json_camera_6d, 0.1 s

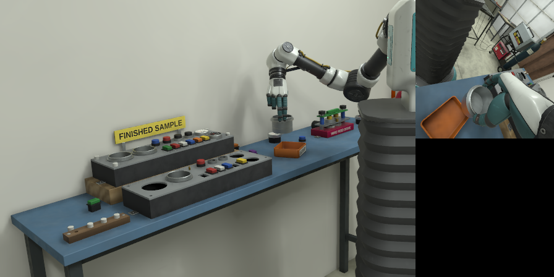R 278 -87 1789, 5 97 24, -14 25 -96, 69, tips 15 6 124, 23 89 126, 7 91 126, -10 43 56, -22 41 51. Base. Camera 535, -6 -97 -24
{"arm": {"position": [0.278, -0.087, 1.789], "rotation": [0.988, -0.015, -0.153, -0.145, 0.249, -0.958], "gripper": 0.069, "thumb": [0.015, 0.006, 0.124], "index": [0.023, 0.089, 0.126], "middle": [0.007, 0.091, 0.126], "ring": [-0.010, 0.043, 0.056], "little": [-0.022, 0.041, 0.051]}, "base": [0.000, 0.000, 0.000]}

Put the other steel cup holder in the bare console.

{"arm": {"position": [0.275, -0.087, 1.787], "rotation": [0.988, -0.018, -0.154, -0.145, 0.251, -0.957], "gripper": 0.054, "thumb": [0.018, 0.041, 0.118], "index": [0.022, 0.071, 0.124], "middle": [0.006, 0.071, 0.122], "ring": [-0.010, 0.043, 0.056], "little": [-0.021, 0.041, 0.052]}, "base": [0.028, 0.029, 0.029]}
